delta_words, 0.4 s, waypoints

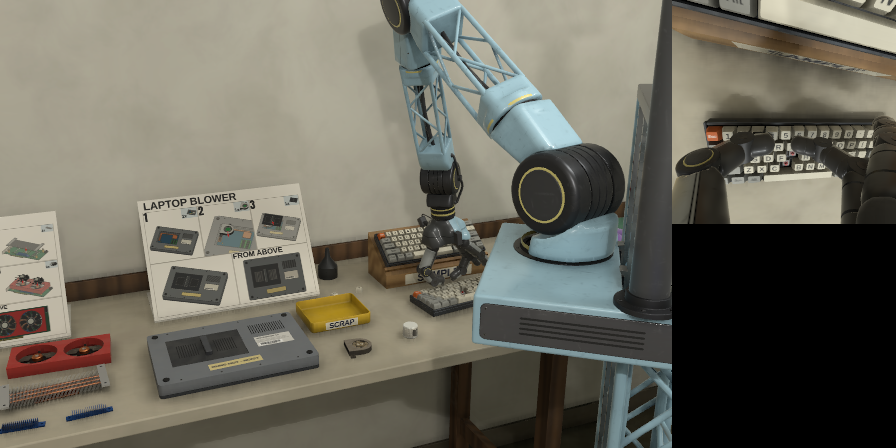R 269 700 1665, 10 99 6, 89 -12 45, 19, tips 0 -23 158, 30 116 164, 0 18 160, -30 116 164. Base. Camera 744, -1 31 95, 100 2 0

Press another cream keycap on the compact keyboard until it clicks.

R right 6 down 5 away 4 tipaway 1 tipright 2 close 1t500502500i500508493m500500500r500508494 B500500500
